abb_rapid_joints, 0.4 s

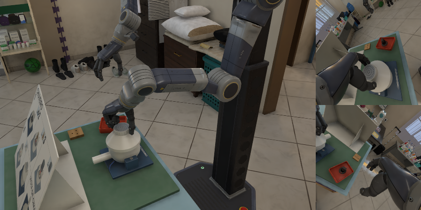R joints 58 89 -125 119 26 -53 92, 431 -210 216, 1 0 -100, 100 0 1, 68, tips 15 5 124, 24 88 126, 7 88 126, -10 40 66, -22 39 59. L joints -11 22 10 81 28 -85 -60, 500 80 152, -1 0 -100, -45 89 1, 62, tips 15 -8 124, 23 -85 125, 7 -85 126, -10 -40 62, -22 -39 56. Torso joints 737. Base. Camera 716 772 666, -39 -76 -52, -88 47 -3
T_ROB_R: MoveAbsJ [58.0,89.4,-125.0,119.0,26.0,-52.6,91.9], vmax, fine, tool0;
T_ROB_R: g_MoveTo 68.0;
T_ROB_R: Set_thumb [14.5,5.2,124.3];
T_ROB_R: Set_index [24.1,88.5,125.7];
T_ROB_R: Set_middle [6.6,88.0,125.5];
T_ROB_R: Set_ring [-9.8,40.0,65.9];
T_ROB_R: Set_little [-21.6,39.4,59.2];
T_ROB_L: MoveAbsJ [-10.9,22.3,10.4,81.4,28.2,-85.4,-60.1], vmax, fine, tool0;
T_ROB_L: g_MoveTo 62.0;
T_ROB_L: Set_thumb [14.6,-8.3,124.5];
T_ROB_L: Set_index [23.4,-85.3,125.3];
T_ROB_L: Set_middle [6.8,-85.3,125.7];
T_ROB_L: Set_ring [-9.8,-40.2,62.2];
T_ROB_L: Set_little [-21.6,-39.3,56.1];
Set_torso [737.2];
Set_base [0.0,0.0,0.0];

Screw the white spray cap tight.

T_ROB_R: MoveAbsJ [57.9,89.3,-125.1,118.8,25.9,-52.5,91.8], vmax, fine, tool0;
T_ROB_R: g_MoveTo 68.7;
T_ROB_R: Set_thumb [14.6,5.7,124.2];
T_ROB_R: Set_index [24.0,88.0,125.7];
T_ROB_R: Set_middle [6.5,87.8,125.5];
T_ROB_R: Set_ring [-9.9,40.7,65.1];
T_ROB_R: Set_little [-21.2,39.3,59.3];
T_ROB_L: MoveAbsJ [-33.8,12.3,21.2,94.1,-3.2,-68.8,-2.4], vmax, fine, tool0;
T_ROB_L: g_MoveTo 62.6;
T_ROB_L: Set_thumb [14.6,-8.4,124.5];
T_ROB_L: Set_index [23.4,-85.5,125.3];
T_ROB_L: Set_middle [6.8,-85.5,125.7];
T_ROB_L: Set_ring [-9.8,-40.2,65.5];
T_ROB_L: Set_little [-21.3,-39.2,58.9];
Set_base [0.0,0.1,0.0];
